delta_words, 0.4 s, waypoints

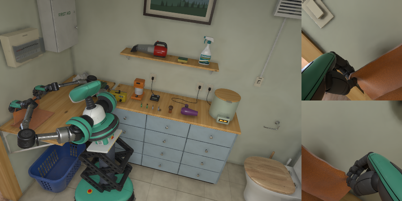R -904 982 1520, -48 87 9, -86 -49 17, 0, tips 16 44 122, 20 59 126, 4 55 124, -12 52 122, -28 54 109. L -953 983 1293, -47 87 13, 84 49 -23, 0, tips 16 -43 122, 20 -58 126, 3 -56 125, -13 -50 122, -27 -53 110. Base. Camera 2011, 5 52 85, 99 -10 0

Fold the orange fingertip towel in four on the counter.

R right 40 down 30 near 10 tipaway 0 open 1t501511495i500488496m500498499r500501500l500501500 L right 40 down 30 near 10 tipaway 0t501487494i500513495m501505497r500498500l500499500 B500500500
